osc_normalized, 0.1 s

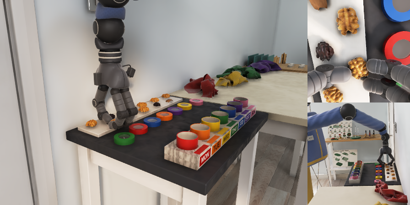R 746 265 12, 0 0 -100, -97 -23 0, 19, tips 0 -23 158, 15 20 160, -15 17 159. Camera 122 525 274, 81 -51 -28, -53 -85 1

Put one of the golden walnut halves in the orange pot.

[0.000, 0.000, 0.000, 0.000, 0.000, 0.000, 0.76, 0.000, 0.000, 0.000, 0.000, 0.000, 0.000, 0.000, 0.000, 0.000]
